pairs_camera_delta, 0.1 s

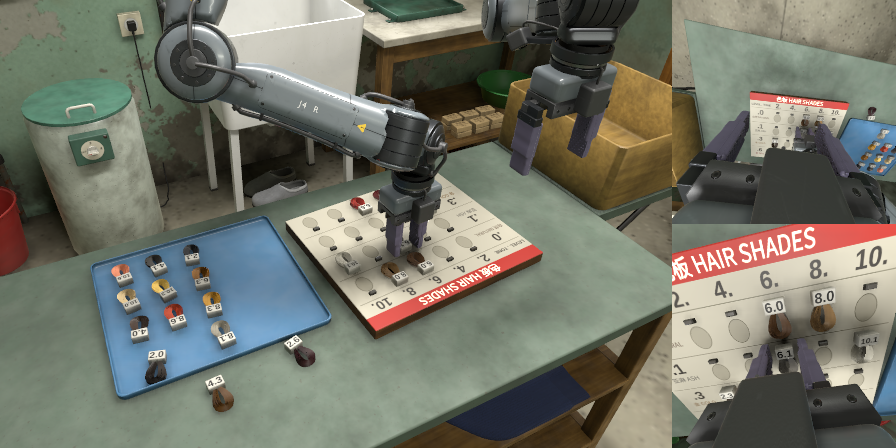R 121 33 955, -1 78 62, -86 31 -40, 38. L 290 -95 730, -1 78 62, -90 27 -35, 94. Base. Camera 1461, 1 -78 -62

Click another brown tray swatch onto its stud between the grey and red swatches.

R: position x=+0 y=-11 z=-7 rotation rx=+0.0 ry=-0.1 rz=+0.0 | L: position x=+0 y=+0 z=+0 | base forward=+0 left=+0 turn_left=+0.0
